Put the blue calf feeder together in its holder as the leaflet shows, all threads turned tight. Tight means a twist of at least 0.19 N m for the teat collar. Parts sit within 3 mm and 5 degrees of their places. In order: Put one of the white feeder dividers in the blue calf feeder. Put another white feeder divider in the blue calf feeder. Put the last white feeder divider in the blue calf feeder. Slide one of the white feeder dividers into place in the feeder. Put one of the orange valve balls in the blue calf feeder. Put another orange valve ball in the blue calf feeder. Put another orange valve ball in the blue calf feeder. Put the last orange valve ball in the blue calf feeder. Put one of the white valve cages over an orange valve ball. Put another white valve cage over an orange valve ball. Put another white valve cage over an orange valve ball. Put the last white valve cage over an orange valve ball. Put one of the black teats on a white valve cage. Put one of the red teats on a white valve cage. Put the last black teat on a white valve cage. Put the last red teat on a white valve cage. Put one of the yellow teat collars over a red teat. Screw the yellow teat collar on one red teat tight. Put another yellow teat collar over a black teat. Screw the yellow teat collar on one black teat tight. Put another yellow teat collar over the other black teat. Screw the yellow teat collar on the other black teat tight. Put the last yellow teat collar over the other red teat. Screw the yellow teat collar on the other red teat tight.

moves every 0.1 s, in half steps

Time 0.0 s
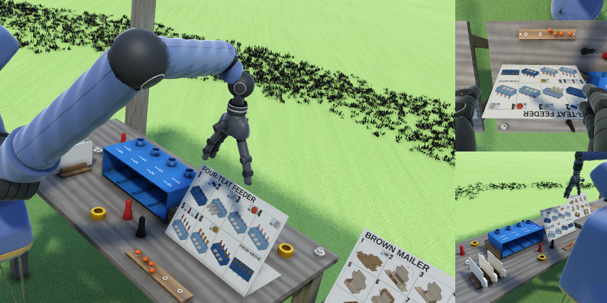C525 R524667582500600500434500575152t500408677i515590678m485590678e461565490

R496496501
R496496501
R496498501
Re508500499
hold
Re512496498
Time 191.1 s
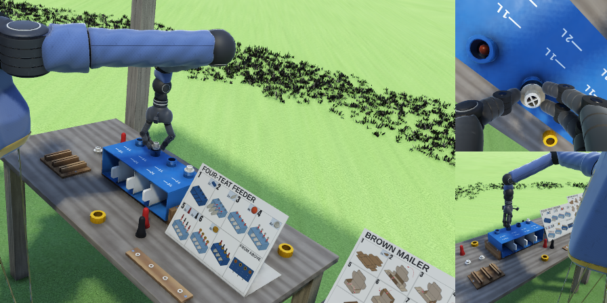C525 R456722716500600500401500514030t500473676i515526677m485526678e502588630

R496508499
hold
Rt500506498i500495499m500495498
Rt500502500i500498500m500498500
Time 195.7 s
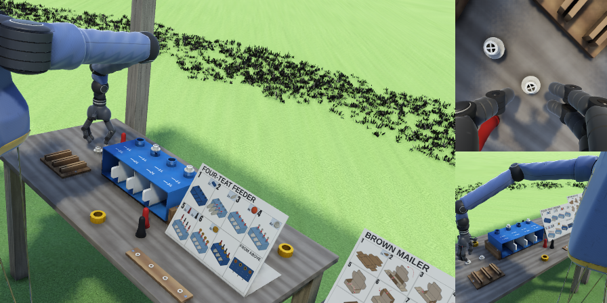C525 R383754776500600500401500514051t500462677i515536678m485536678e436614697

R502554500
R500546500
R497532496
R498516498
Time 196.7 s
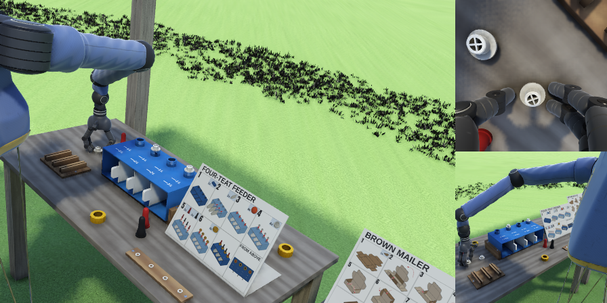C525 R383765776500600500401500514049t500464677i515535678m485535678e433622697

Ri500496500m500496500
Rt500505500i500496500m500496500
Rt500505500i500496500m500496500
Rt500505500i500496500m500496500
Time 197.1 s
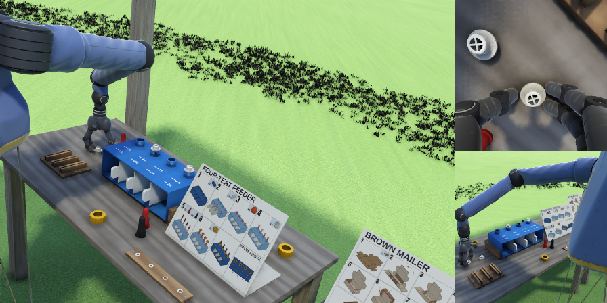C525 R383765776500600500401500514039t500469677i515530678m485530678e433622697

Rt500505500i500496500m500496500
Rt500505500i500496500m500496500
Rt500505500i500496500m500496500
Rt500500499i500501500m500496500
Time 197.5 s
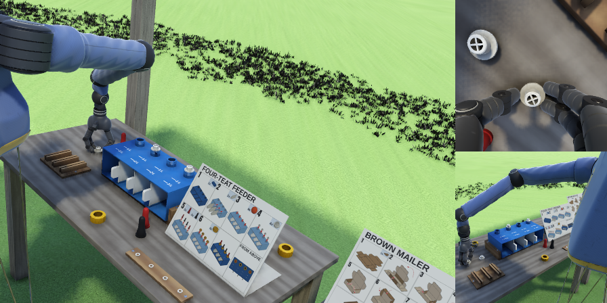C525 R384765776500600500401500514033t500472677i515528678m485526678e433622697

Rt500500499m500500501
Rt500505498i500497499m500499499
Rt500510498i500494499m500497499
Rt500512497i500491498m500494498
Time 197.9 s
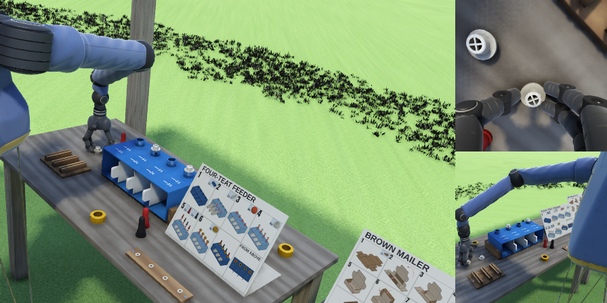C525 R383765776500600500401500514031t500473676i515528678m485526678e433622697

hold
Rm500493498
Rt500509498
hold
hold
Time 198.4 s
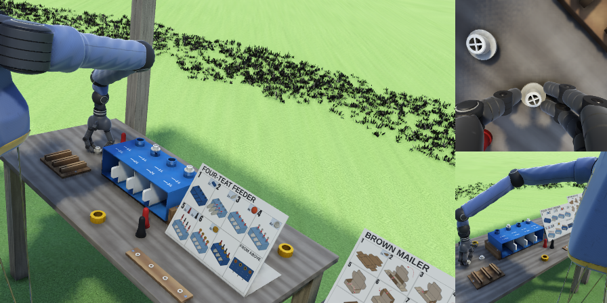C525 R383765776500600500401500514030t500474676i515528678m485526678e433622697

R500484498
R499466496e505478503
R503438495
R507416493
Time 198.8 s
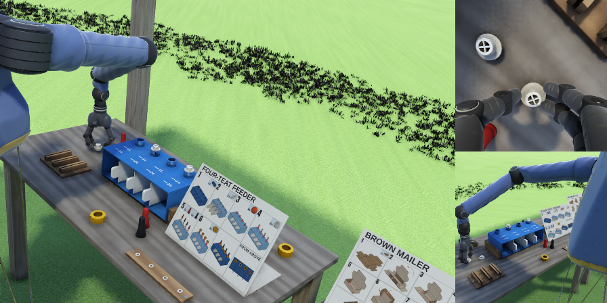C525 R384759775500600501401500514030t500474677i515528678m485526678e436617697

R516406485
R527406479
R538412473e549446479
R547420465e552446475
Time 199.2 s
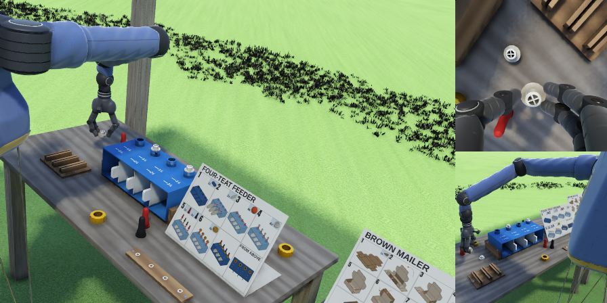C525 R390739771500600501401500514030t500474677i515528678m485526678e447604692

R556428460e559452465
R563436456e562456459
R569448452
R570456447
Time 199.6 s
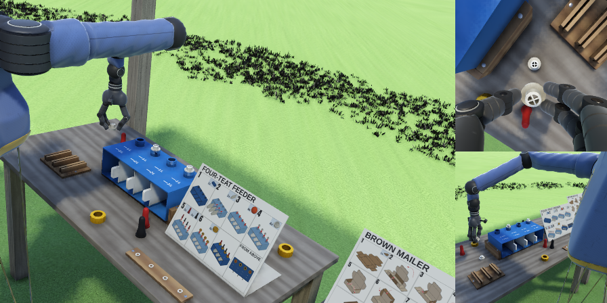C525 R404726762500600501401500514030t500474677i515528678m485526678e462593682

R572460449
R576466446
R576470446e557480441
R578470446e554474440
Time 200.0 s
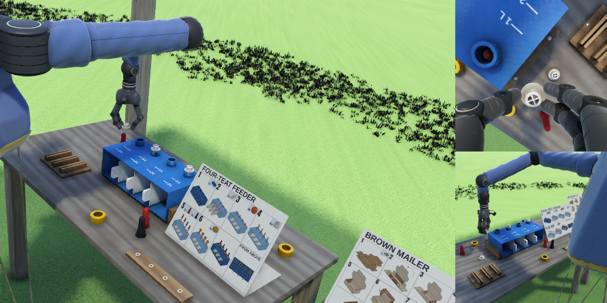C525 R421718751500600501401500514030t500474677i515528678m485526678e477588668

R574472447
R567474452
R548480463
R532486476
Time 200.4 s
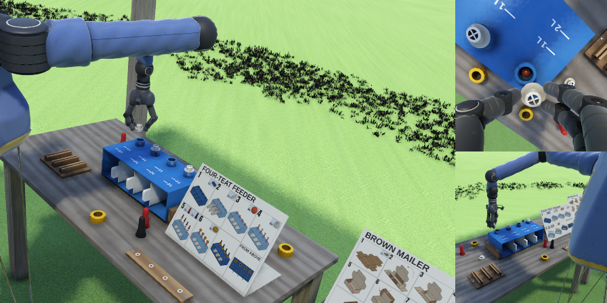C525 R436713740500600501401500514030t500474677i515528678m485526678e487584655

R512494490
R502496498
hold
hold
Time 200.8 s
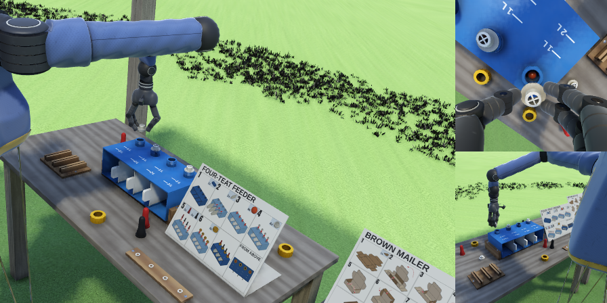C525 R438713739500600500401500514030t500474677i515528678m485526678e489584654

R497504492
R496514487
R497526480
R497534480
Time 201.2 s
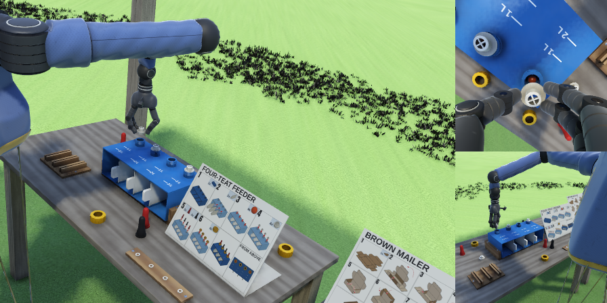C525 R438716737500600500401500514030t500474677i515528678m485526678e489586653

R498532486e500520500
R497526492e497512505
R497516496e498514502
R498506498e500510500
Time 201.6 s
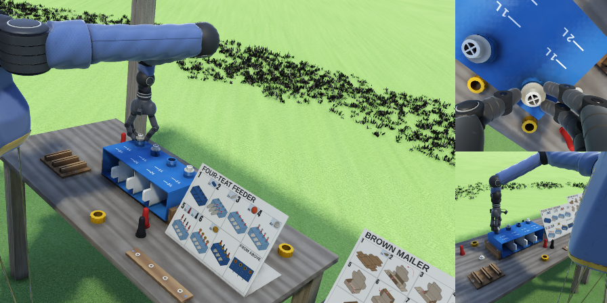C525 R437723735500600500401500514030t500474677i515528678m485526678e489589653

hold
Rt500506498i500494499m500495499
R498498498t500502500i500498500m500498500
Rt500499500i500501500m500501500
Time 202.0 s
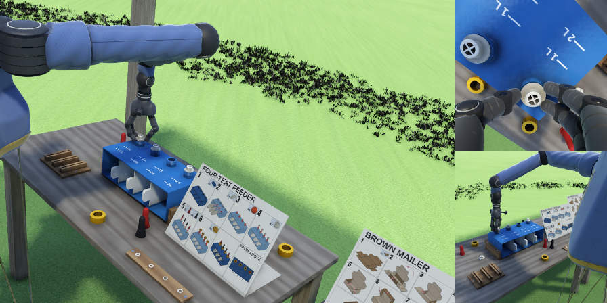C525 R438723735500600500401500514031t500473677i515528678m485526678e489589653

Rt500498500i500502500m500502500
Rt500497500i500503500m500504500
Rt500496500i500504500m500504500
Rt500494500i500505500m500505500
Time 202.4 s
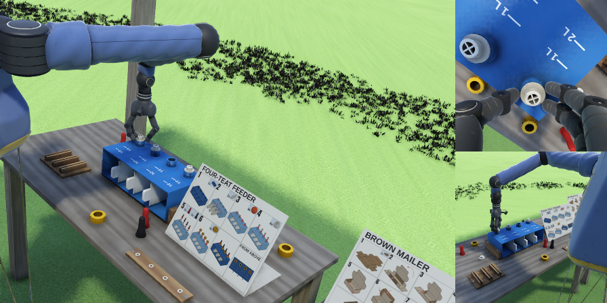C525 R438723735500600500401500514038t500470677i515531678m485529678e489589653

Ri500502500
hold
hold
hold
hold
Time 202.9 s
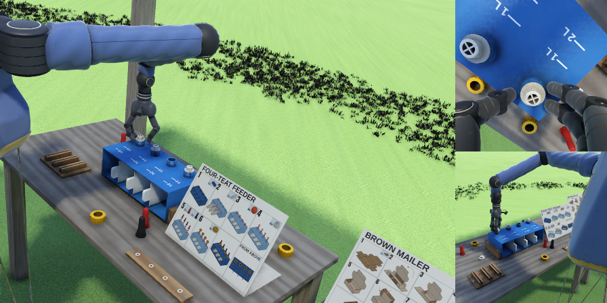C525 R438723735500600500401500514045t500465677i515534678m485533678e489589653

R494482499
R490466502t500497500i500503500m500504500
R475452510
R457448520
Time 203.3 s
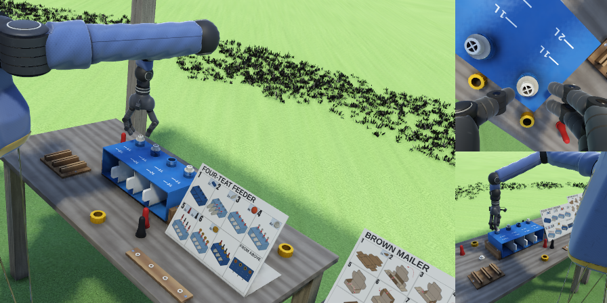C525 R434716737500600501401500514050t500463677i515536678m485536678e489586653

R434470530
R418496541e452504563
R414520543e443514571
R418536541
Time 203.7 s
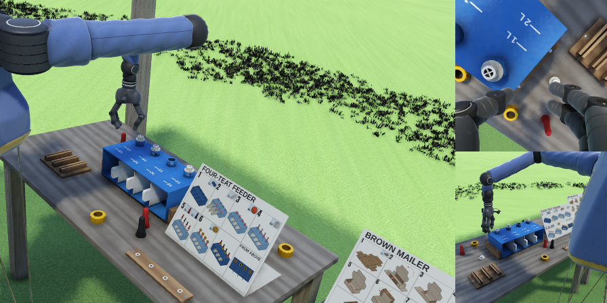C525 R420716745500600500401500514051t500462677i515536678m485537678e479586666

R423552536
R429560533
R438568529
R447578523e452556541
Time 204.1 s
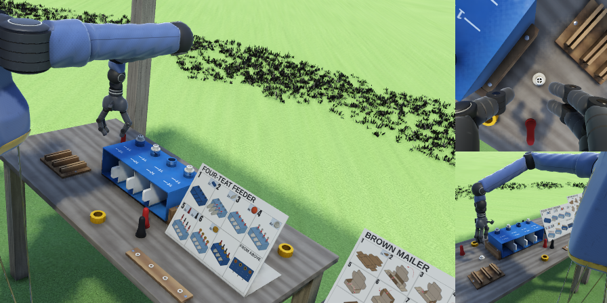C525 R403732753500600499401500514052t500462677i515536678m485537678e467596678

R460582517e459554532
R475578510e467556522
R487560506e481544509
R492542499
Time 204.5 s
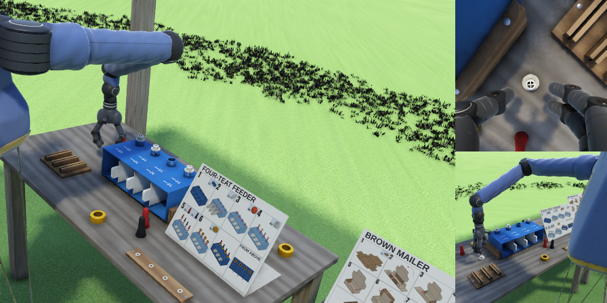C525 R398748755500600500401500514052t500462677i515536678m485537678e459607684

R498516498
R500502498
hold
R498498498
hold
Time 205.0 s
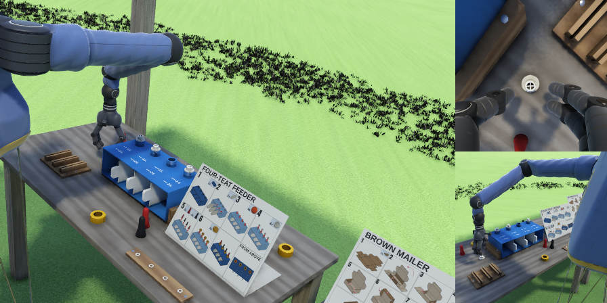C525 R398749755500600500401500514052t500462677i515536678m485537678e459608684

R498508500
R500520500
R502540500
R502552500
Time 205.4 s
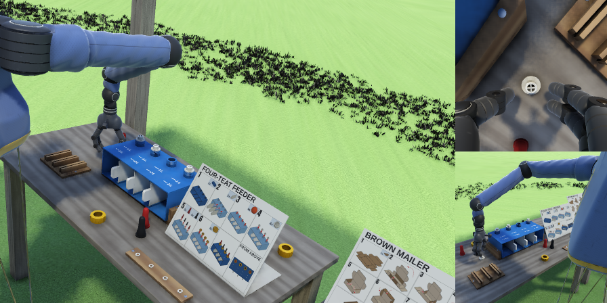C525 R399753756500600500401500514052t500462677i515536678m485537678e458612684

R500554500
R498546500e481530507
R498528500
R498514498
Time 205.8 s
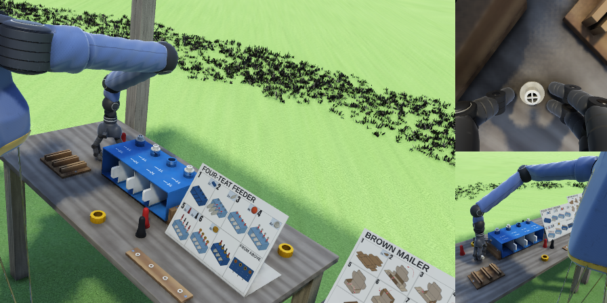C525 R399765756500600500401500514052t500462677i515536678m485537678e455618685

R499506496
hold
hold
Rt500506500i500495500m500495500
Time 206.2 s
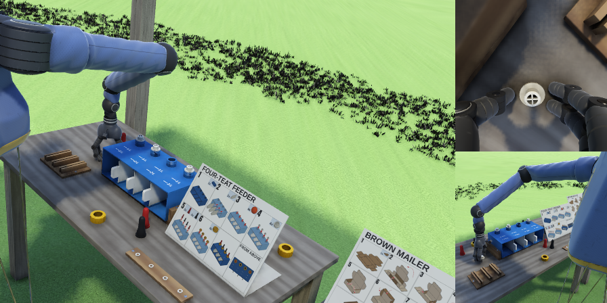C525 R399765756500600500401500514051t500462677i515537678m485537678e455618685

hold
Rm500495500
Rt500506500i500495500m500495500
Rt500506500i500495500m500495500
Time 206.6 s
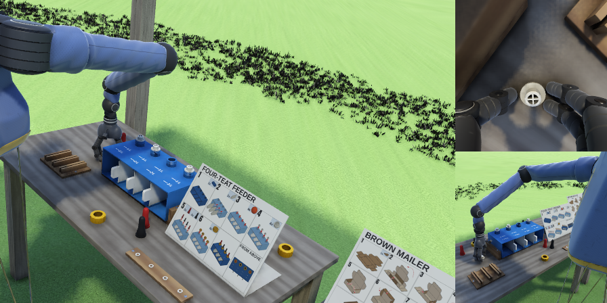C525 R399765756500600500401500514041t500467677i515532678m485530678e455618685

Rt500506499i500495500m500495500
Rt500506499i500495500m500495500
Rt500506499i500495500m500495500
Rt500501500i500500501m500495500
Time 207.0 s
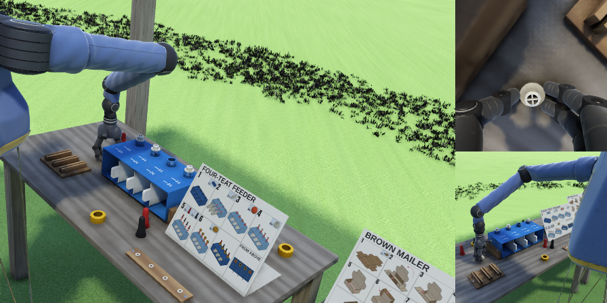C525 R399765756500600500401500514032t500471677i515528678m485525678e455618685

Rt500501500i500499500m500499500
Rt500505499i500497499m500497499
Rt500509497i500494498m500494498
Rt500510497i500492498m500493498
Rt500510497m500493498
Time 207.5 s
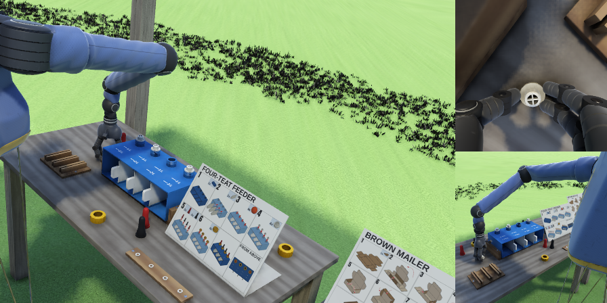C525 R399765756500600500401500514030t500473676i515527678m485525678e455618685

hold
hold
R497484496
R497464496
R500432498
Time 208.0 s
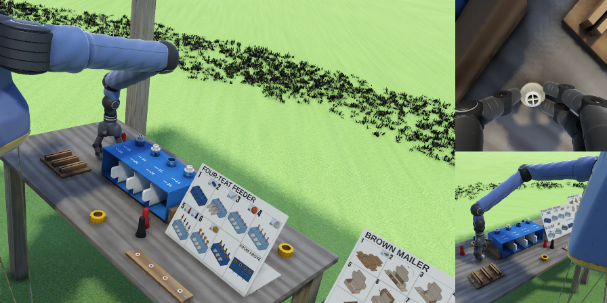C525 R399762756500600500401500514030t500473676i515527678m485525678e456616684

R500408498
R502394498e521438494
R505390493e519432495
R514392485e526436485
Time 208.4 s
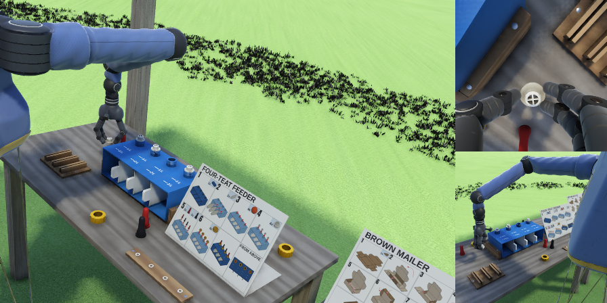C525 R401738755500600501401500514030t500473676i515527678m485525678e462603682

R523394480e534436476
R538404471
R550414463
R561424455
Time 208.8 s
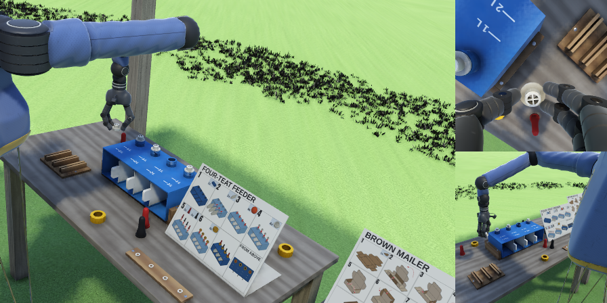C525 R410718748500600501401500514030t500473676i515527678m485525678e472590673

R568438448
R574454445e555468434
R579466442
R585476439
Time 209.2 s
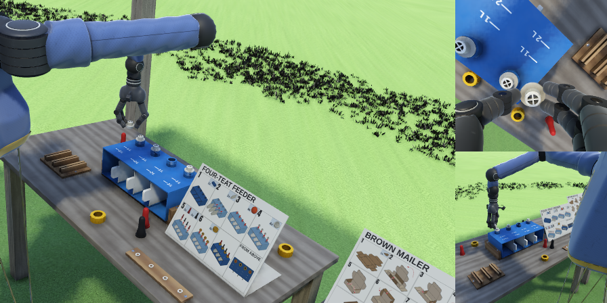C525 R427709736500600501401500514030t500473676i515527678m485525678e486582657

R586484436
R584490435e549492420
R582492437
R584492437
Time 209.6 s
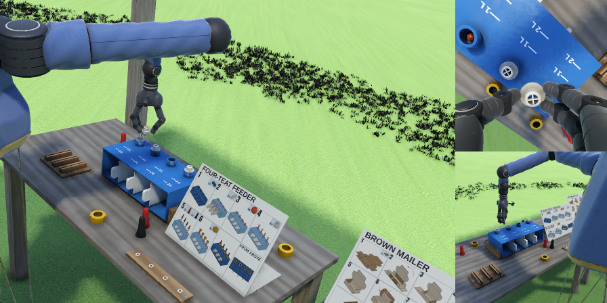C525 R447708722500600501401500514030t500473676i515527678m485525678e497580638

R586496434
R586498436e536502417
R583502439e532502417
R579510442e526510426
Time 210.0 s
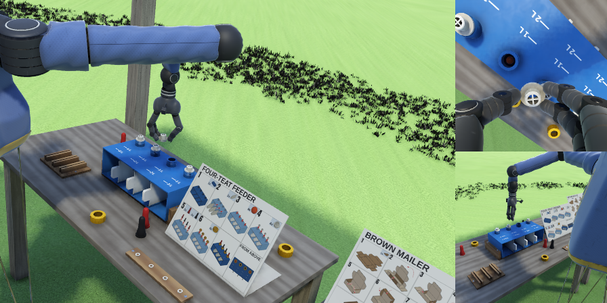C525 R466708708500600501401499514030t500473676i515527678m485525678e506581619

R568520446e521516435
R548520463
R527518479
R510508490
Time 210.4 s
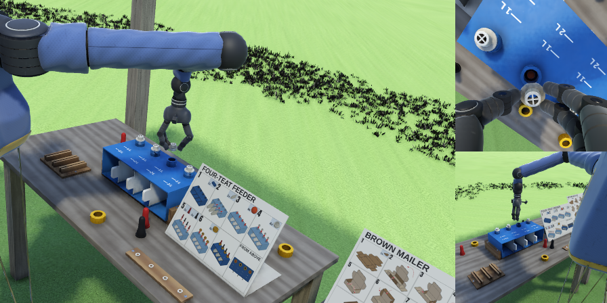C525 R476713701500600500401499514030t500473676i515527678m485525678e509583608

hold
hold
hold
R497504492
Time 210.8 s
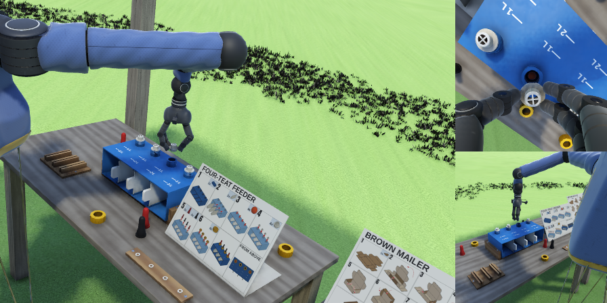C525 R476713701500600500401500514030t500473676i515527678m485525678e510584608

R496514489
R495524483
R495532481
R495532485
